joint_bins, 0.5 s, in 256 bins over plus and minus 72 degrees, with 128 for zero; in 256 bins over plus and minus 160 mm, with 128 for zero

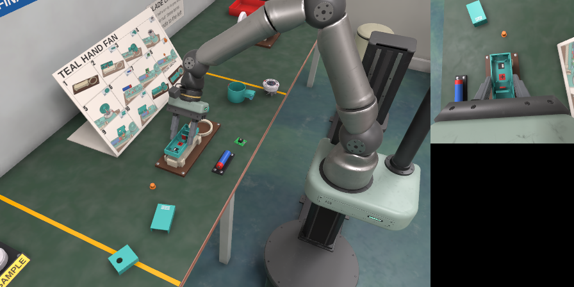R joints 94 23 18 105 29 51 -97, 233 -478 68, 49 1 -87, 1 -100 0, 46. Torso joints 466. Base. Camera 880 -61 775, -65 -31 -69, -43 90 0

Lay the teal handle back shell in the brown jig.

129 129 128 130 129 126 126 83 128 128 128 128
